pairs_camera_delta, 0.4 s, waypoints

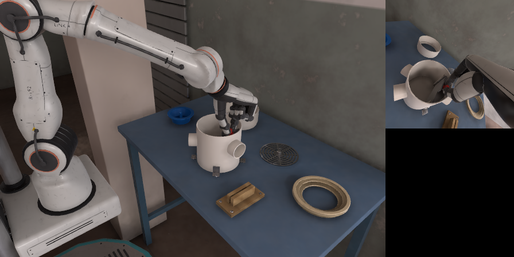R 125 -2 949, 6 83 55, 75 -41 52, 0, tips 22 51 176, 24 79 179, 9 64 89, -14 61 79, -31 59 72. Base. Camera 664, -2 -85 -53

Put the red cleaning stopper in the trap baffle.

position x=+0 y=+7 z=+4 rotation rx=-0.1 ry=+0.2 rz=-0.4 grip=+1 thumb thumb_x=+5 thumb_y=+23 thumb_z=-8 index index_x=+3 index_y=-21 index_z=-9 middle middle_x=+0 middle_y=+0 middle_z=+1 ring ring_x=+0 ring_y=+0 ring_z=+0 little little_x=+1 little_y=+0 little_z=+1 | base forward=+0 left=+0 turn_left=+0.0
